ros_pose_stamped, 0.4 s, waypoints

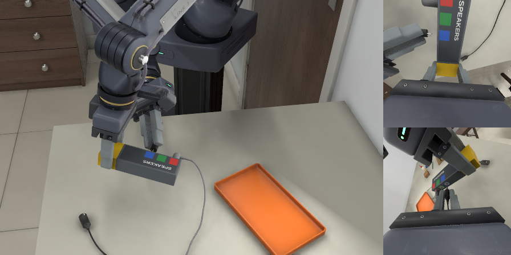R 549 306 103, 70 60 -38, 34 -75 -57, 12. L 629 267 118, 16 -12 -98, 94 34 11, 47. Camera 1062 703 700, -65 -39 -66, -52 86 0
right_pose: {position: {x: 0.5486, y: 0.3063, z: 0.1030}, orientation: {x: -0.831, y: -0.020, z: -0.428, w: 0.353}}
right_gripper: {position: 0.0125}
left_pose: {position: {x: 0.6287, y: 0.2668, z: 0.1175}, orientation: {x: 0.576, y: 0.812, z: -0.002, w: 0.097}}
left_gripper: {position: 0.0472}

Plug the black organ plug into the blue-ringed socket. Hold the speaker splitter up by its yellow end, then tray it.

right_gripper: {position: 0.0000}
left_pose: {position: {x: 0.6287, y: 0.2668, z: 0.1178}, orientation: {x: 0.576, y: 0.812, z: -0.002, w: 0.097}}
left_gripper: {position: 0.0374}
